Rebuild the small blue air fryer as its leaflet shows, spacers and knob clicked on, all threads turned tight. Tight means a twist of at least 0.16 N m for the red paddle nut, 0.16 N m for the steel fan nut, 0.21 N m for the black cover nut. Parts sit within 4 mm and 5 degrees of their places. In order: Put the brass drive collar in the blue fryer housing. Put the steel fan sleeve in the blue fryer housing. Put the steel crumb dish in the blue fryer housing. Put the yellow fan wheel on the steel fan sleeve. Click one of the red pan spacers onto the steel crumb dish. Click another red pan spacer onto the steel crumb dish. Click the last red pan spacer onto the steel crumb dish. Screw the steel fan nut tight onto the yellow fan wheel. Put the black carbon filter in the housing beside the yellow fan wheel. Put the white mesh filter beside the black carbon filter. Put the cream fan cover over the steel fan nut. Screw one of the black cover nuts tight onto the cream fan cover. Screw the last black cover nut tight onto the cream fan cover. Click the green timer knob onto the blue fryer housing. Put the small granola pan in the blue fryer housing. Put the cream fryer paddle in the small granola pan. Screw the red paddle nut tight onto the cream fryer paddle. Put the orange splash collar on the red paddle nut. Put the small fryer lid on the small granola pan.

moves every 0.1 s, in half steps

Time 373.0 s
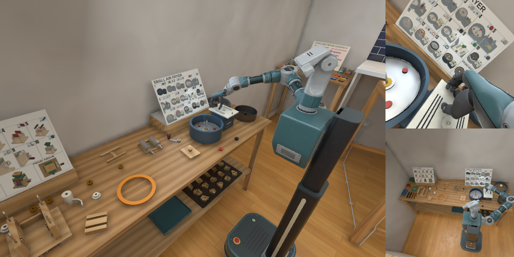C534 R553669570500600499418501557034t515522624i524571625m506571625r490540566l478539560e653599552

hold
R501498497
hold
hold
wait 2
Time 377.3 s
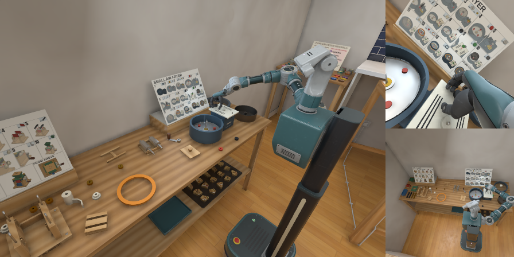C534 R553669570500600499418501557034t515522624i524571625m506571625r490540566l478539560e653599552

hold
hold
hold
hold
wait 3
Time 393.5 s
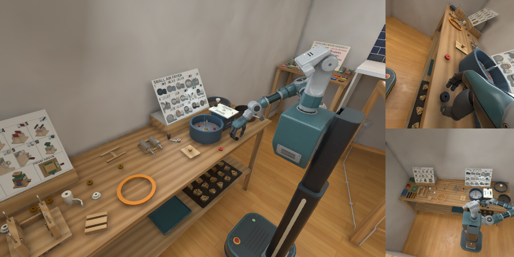C534 R587699524500600500410500457044t515518624i524576625m506576625r490540566l478539560e680614550

R501526497
R500514496
hold
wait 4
R498500496
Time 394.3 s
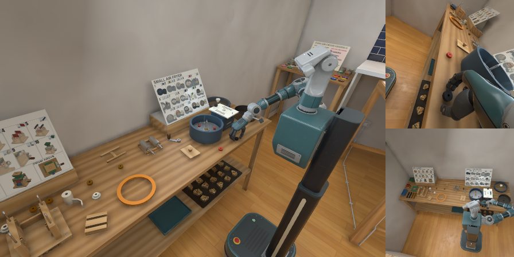C534 R587701524500600500410500457044t515518624i524576625m506576625r490540566l478539560e679615550

hold
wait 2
R501500497t500506500i500495500m500496500
hold
Rt500506500m500496500
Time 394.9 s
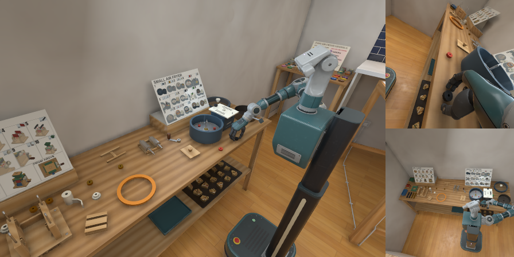C534 R587701524500600500410500457037t515521624i524572625m506573625r490540566l478539560e679615551

Rt500505500i500496500m500496500
Rt500504500i500496500m500496500
Rt500504500i500496500m500496500
Rt500504500i500496500m500496500
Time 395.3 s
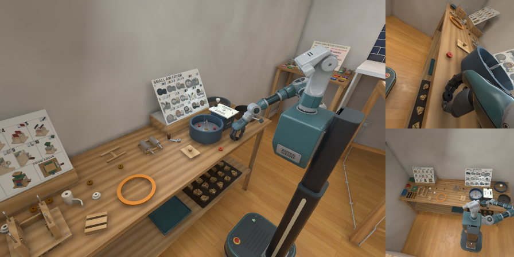C534 R587702524500600500410500457027t515526624i524568625m506568625r490540566l478539560e679615551

Rt500504500i500496500m500496500
Rt500504500i500496500m500496500
Rt500500499i499500500m501500500
Rt500505498i499499499m500499499
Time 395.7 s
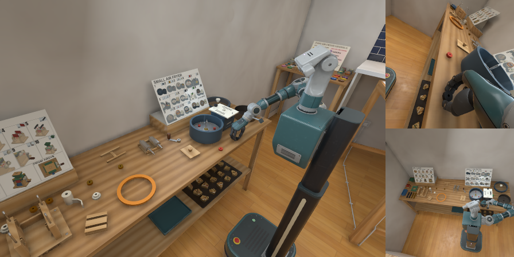C534 R587701524500600500410500457023t515528625i524566625m506566625r490540566l478539560e679615551

Rt501510497i499496499m500497498r500500497l501500498
Rt501513497i499494499m500494498
Ri499494499r500500497l501501497
R498490496r500500497l501500497
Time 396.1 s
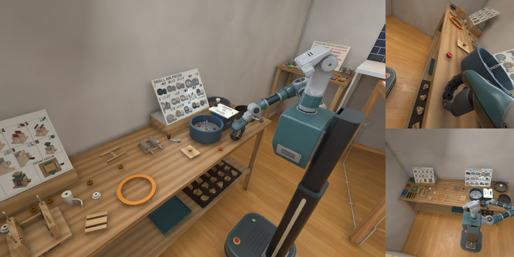C534 R587701524500600500410500457021t516530624i523565625m506566625r490540563l479539557e679615551

R498476496r500500497
R501454497r500500497l500500498
R501432497r500500497l500500498
R500414496e524472490
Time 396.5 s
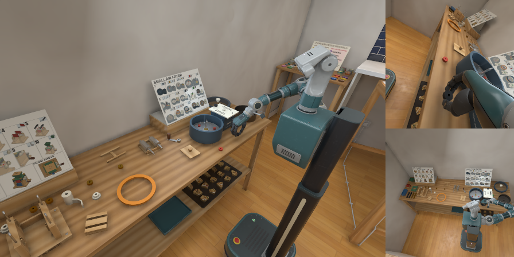C534 R587690524500600500410500457021t516530624i523565625m506566625r490540559l479539554e682613549

R500402496r500501497l500501498e526466489
R498398501
R497398508499498498500
R493408526t500511497r499501499l500501499
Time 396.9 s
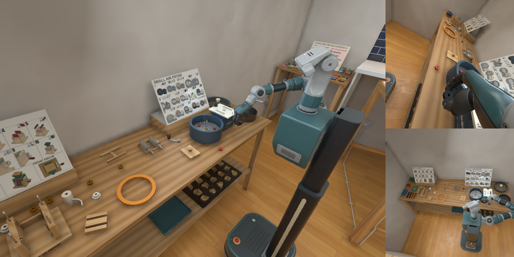C534 R587669526500600500410500457021t516530624i523565625m506566625r490541557l479540552e687607547

R485426554
R481450575
R477476587r500501499l500501499
R478492584e471494509
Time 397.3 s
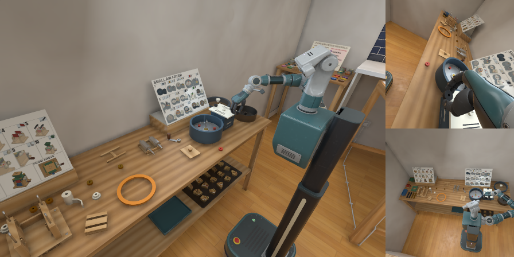C534 R583661542501600499410500456020t515530624i523565625m506566625r490542556l478542551e684605548

R480500573
R486502555502500499500
R490506539
R494506522
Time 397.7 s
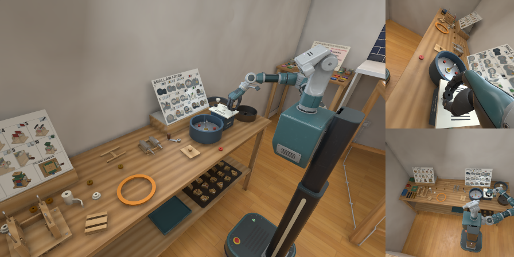C534 R580662554501600500410501456020t515530624i523565625m506566625r490542556l478542551e679604550

hold
hold
R501498497
hold
R501502497
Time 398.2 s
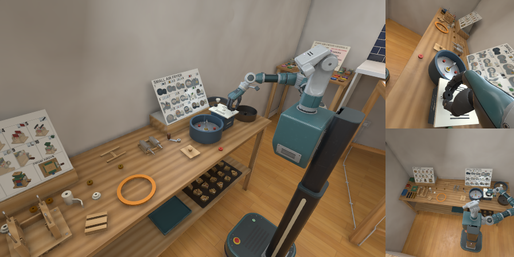C534 R580662554501600500410501456020t515530624i523565625m506566625r490542556l478542551e679605550

R501504497498500501500
R501508497
R501508497497500503500
R501508497497500503500
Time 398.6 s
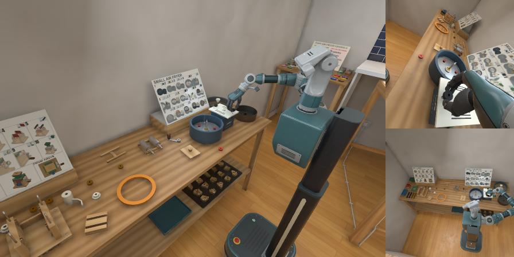C534 R580664554500600498410499456020t515530624i523565625m506566625r490542556l478542551e679606550

R501506497497500503500
R498508496
R498508496498500501500
R500508496
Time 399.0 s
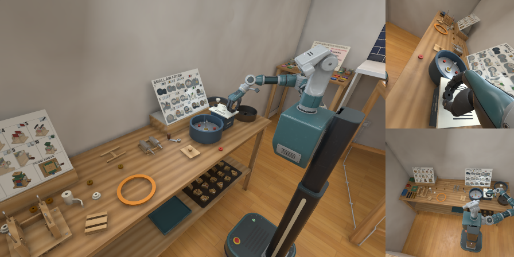C534 R580666554498600496410497456020t515530624i523565625m506566625r490542556l478542551e679607550

R501506497
R501508497
R500508496
R500508496
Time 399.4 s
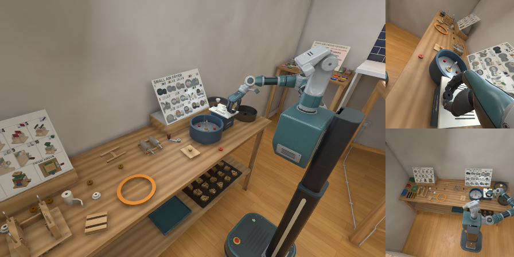C534 R580667554498600496410497456020t515530624i523565625m506566625r490542556l478542551e679608550

R500508496t501510497i500494498m499493497r500501500
R501506497
R501498497
hold
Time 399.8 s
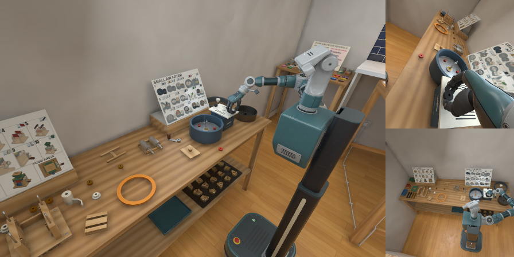C534 R580668554498600496410497456020t515530624i524564625m505565624r490543556l478542551e679608550

hold
R500498496
hold
hold
R500498494504500498500t501506499i499497499m500496499
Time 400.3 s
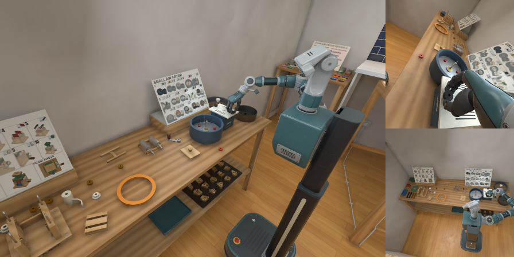C534 R580668554498600496410497456020t515530624i524564625m505565624r490543556l478542551e679608550

R502498488507500497500t500501500i500499500m500499500
R507498480507500497500t500499500i500501500m500501500
R515500472t501499500i500502500m500502500
R530498477t501498499i500504500m500502499
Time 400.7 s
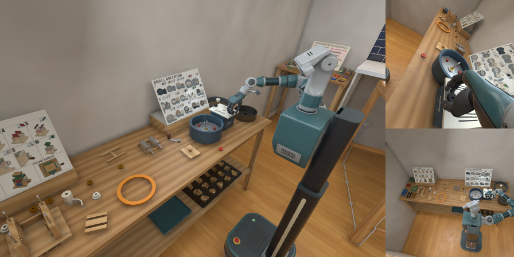C534 R582668551500600500410500456023t515529624i524565625m505568625r490543556l478542551e681607550

R539498491t500497500i500504500m500502500
R519498505t500497500m500502499
R493500516i500502500m500499499
R481502523
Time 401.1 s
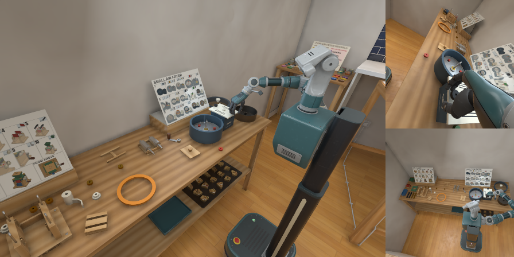C534 R585668552500600500410500456031t515526624i524569625m507575625r490543556l478542551e684608549

R482500529m499495499
R487500531m498493498
R490500528m498491498
R496498532m499491498
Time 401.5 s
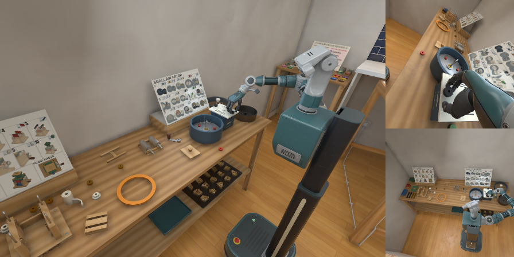C534 R581668557500600500410500456033t515526624i526576626m505571624r490543556l478542551e680608550

R494498528i499493499m500493498
R473500498i498489499m501499500e474490506
R453502465i498486498e464486508
R467498457i498490498m501502501
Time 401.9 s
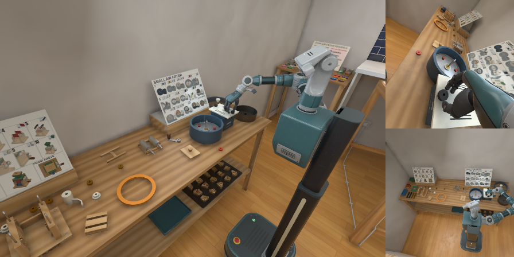C534 R576668556500600500410500456029t514523624i524566625m505568624r490543556l478542551e675607551

R497498471t500498500i499500500m500502501r500499502l501498502
R513498473t503503500i500504501m500502501
R514498471t505505500i501505501
R506498467t506507499r500500502l500500501
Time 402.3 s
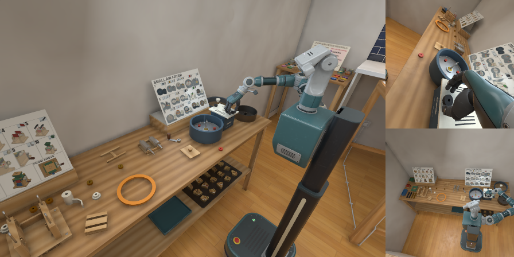C534 R578668551500600500410500456036t512518625i524569625m505570625r490542558l479540553e677607551

R504500472t506509499
R532500489t504509499l500500501
R561498508t502507499l500500501
R545498516t499499500i500501500r500500502l500500502
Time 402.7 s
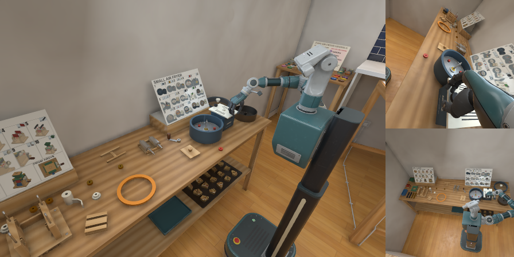C534 R586668550500600500410500456028t517528624i524570625m506571625r490542560l478540554e684608549

R503498518t498497500m501501500l500500503
R479500523l500500502
R480502530t498497500m499496499r500500502l500500502e477492507
R487502531t499498501
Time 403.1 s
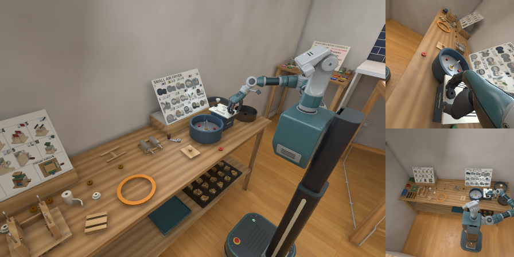C534 R582668555500600500410500456035t515524624i525571625m507576626r490542562l478540557e682608549

R490500528m498491498
R495498530i499497500m499491498r500499501l501499501
R495500526i498494500
R472500496i497490499m500499500
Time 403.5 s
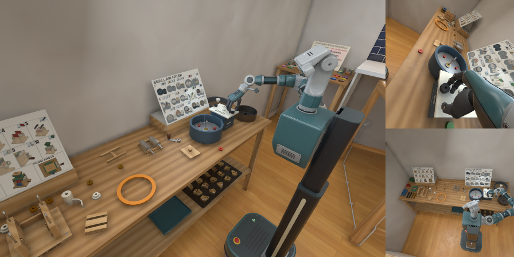C534 R581668560500600500410500456035t515523625i525578626m505567624r490541563l479539558e679607550

R453500463i497487499m501502501
R466500458i498492499m501503501
R497498471i500500499m501503501r500499501
R514498475t502504499i501503500m500502500l500500501
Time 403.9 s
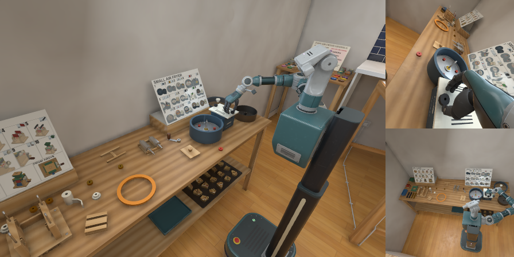C534 R576668554500600500410500456035t512519625i523567625m507570625r490540564l479539558e675607551

R514500471t504505499
R507500469t505507499i501502501r500500501
R504500472t505508499e507492497
R532498489t504509499
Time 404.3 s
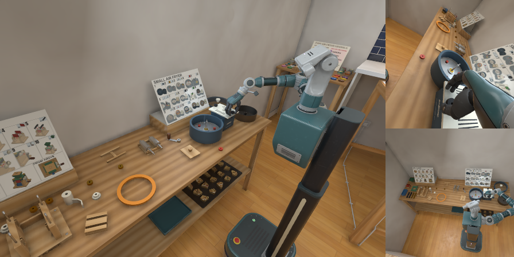C534 R578668549500600500410500456033t516523624i524571626m506571625r490540565l478539559e678606550

R561498506t502507499
R545500516t499500500
R505500517t498497501r500500501
R479500522
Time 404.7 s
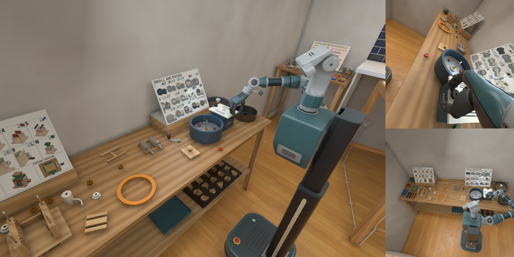C534 R585668551500600500410500456033t516525624i524570626m508574626r490540565l479539559e684608548

R479500528m499497500
R485500532m498494499
R490500530m498492499
R495498530m499492498
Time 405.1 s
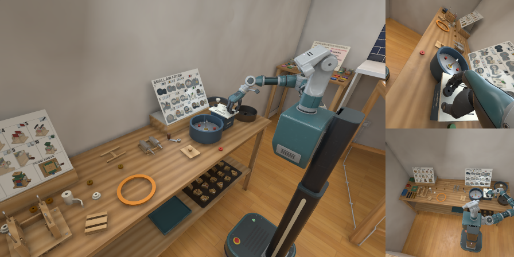C534 R581668557500600500410500456036t515523625i526577626m506571626r490540566l479539559e680608550

R495500526i498494499m500494499
R472500496i497490498m500499499
R453500463i497488498m500502501e463488509
R466498458
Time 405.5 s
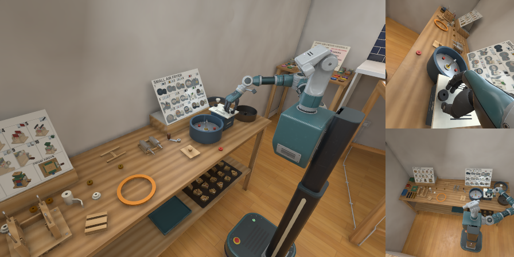C534 R576668556500600500410500456032t515522625i523568625m506569625r490540566l479539559e675607551

R497498471i500500501m501502501
R514500475i501503501
R514500471t504505499
R505498470t505506499
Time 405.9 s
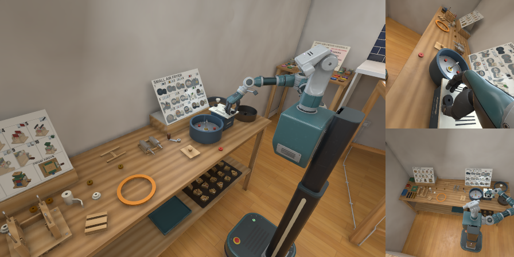C534 R578668551500600500410500456037t513518625i523571626m507570626r490540566l479539559e677606551

R504498472t505507499
R534498488t504508499
R562500505t502507499
R544500517t499500500
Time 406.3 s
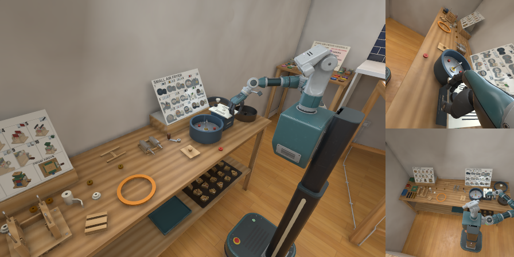C534 R586668550500600500410500456030t517526624i524571626m507571626r490540566l479539559e684608549

R503500518l500500501
R479500522t498497501
R479498528m498498499e479492506
R485500532m498495498
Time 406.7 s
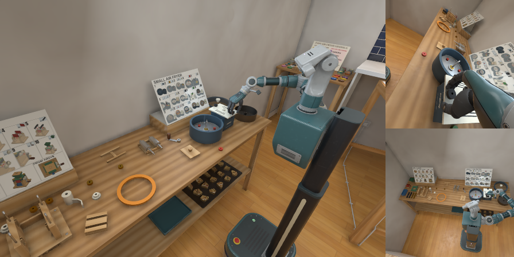C534 R583668554500600500410500456036t515523625i524571626m507576627r490540566l478539560e682607549

R490500530m498493498
R495500530m499492498
R495500526i499494499m499494498
R472500496i498490499m500499500
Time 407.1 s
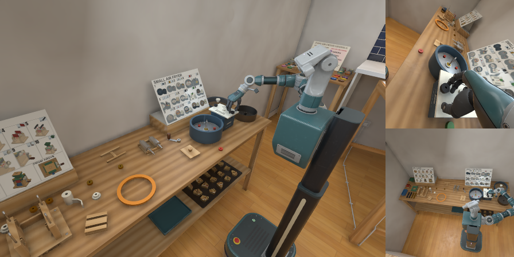C534 R581668560500600500410500456035t515523625i525578626m505568624r490540566l478539560e679607550

R453500463i498488498m501502501
R466498458i499492498m501503501
R497498471i501500500
R514498475i501503501e516496496
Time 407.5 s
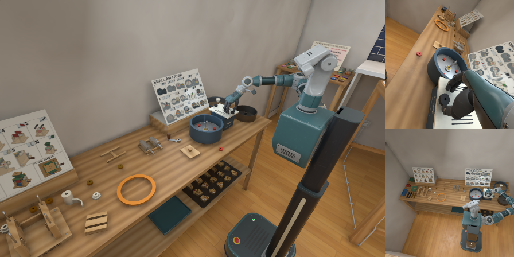C534 R577668554500600500410500456036t512519625i524568625m506571625r490540566l478539560e675607551

R514498471t504505499e516496496
R505498470t504506499e512500497
R499498470t505508499e502500499
R496500480e502498499
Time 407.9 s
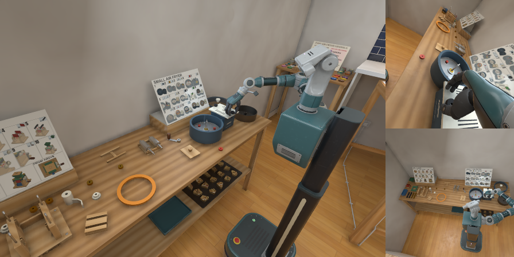C534 R578668549500600500410500456034t516522624i524570626m506571625r490540566l478539560e677606551

Rt502508499
R499500498t500504499
hold
Rt499501500
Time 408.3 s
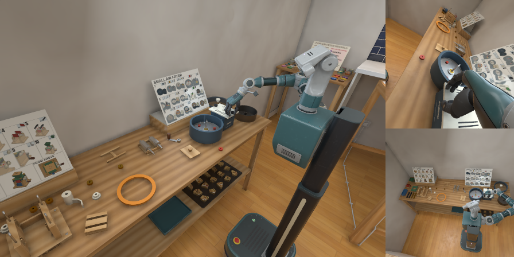C534 R577668548500600500410500456029t518526624i524570626m506571625r490540566l478539560e677606551

Rt498500500
R520498501t497499500
R556498510t497499500
R560498515t498498500
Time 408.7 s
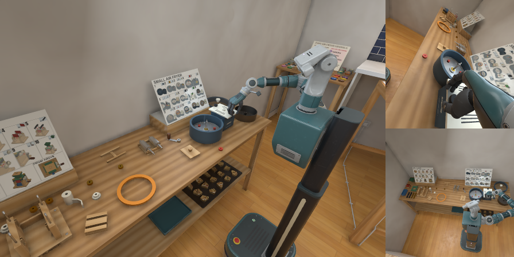C534 R584668550500600500410500456030t515526624i524570626m506571625r490540566l478539560e682607549

R522498517t500497501
R486500519
R477500524
R484500530m498495499
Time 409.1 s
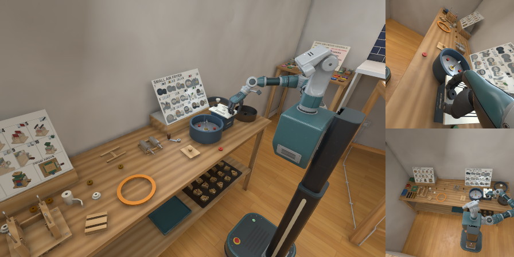C534 R583668554500600500410500456036t515523625i524570626m508576626r490540566l478539560e682607549

R488500529m498493499
R492500529m498491498
R498500531m499492498
R486500512i498492499e483496505
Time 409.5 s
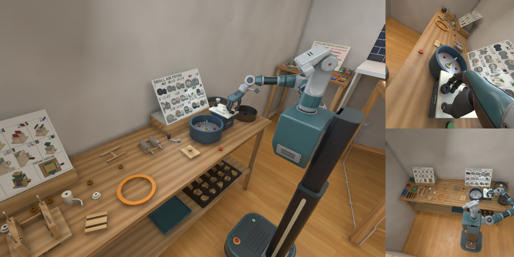C534 R581668560500600500410500456036t515523625i525579626m505568624r490540566l478539560e679608550

R458500476i497488498m501501500e464486508
R457500457i498489498m501503501
R483498464i500497500m501504501
R507498475i501502501
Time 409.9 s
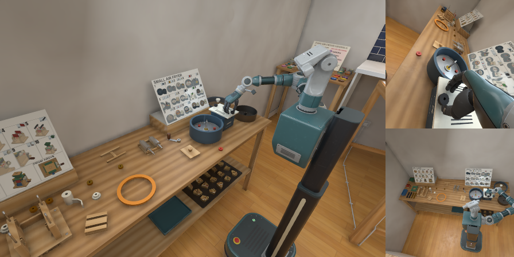C534 R576668554500600500410500456036t512519625i523568625m506570625r490540566l478539560e675606551

R515500472t503505499
R510500470
R501498470t504507499i500501500
R515498479t504508499
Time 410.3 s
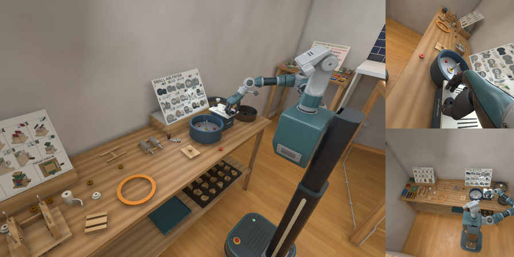C534 R578668549500600500410500456037t515519625i524570626m506571625r490540566l478539560e677606551

R552498496t503509499
R559500513t501504499
R525500518t499499500
R488500518t498497501
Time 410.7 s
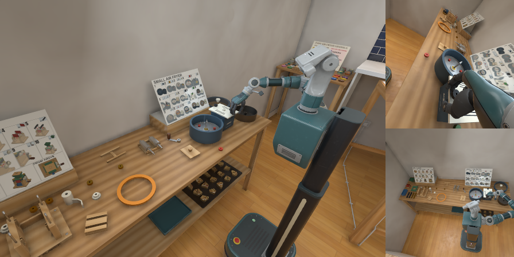C534 R586668551500600500410500456032t516525624i524570626m508574626r490540566l478539560e685608548

R477500524m499497500e475492508
R482500531m498495499
R487500531
R492500529m498491498
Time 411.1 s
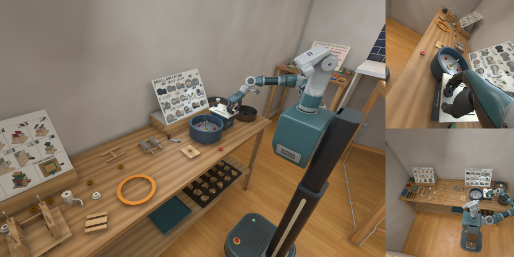C534 R582668557500600500410500456036t515523625i525576626m506573626r490540566l478539560e680607550

R498500531m499493498
R486500512i498492499
R458500476i498488498m501501500
R457500457i498489498m501503501
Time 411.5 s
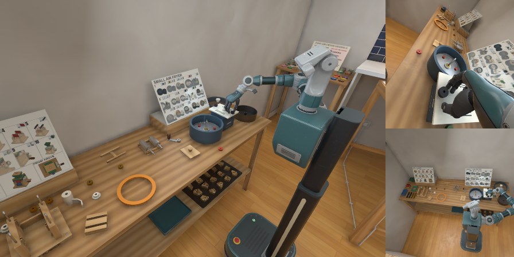C534 R577669557500600500410500456031t515523625i523569625m506568624r490540566l478539560e676607551

R482498462i500498500e490494502
R509498475i500502501e514496497
R515498474t504505499e516498496
R510498470i500502500e516498496
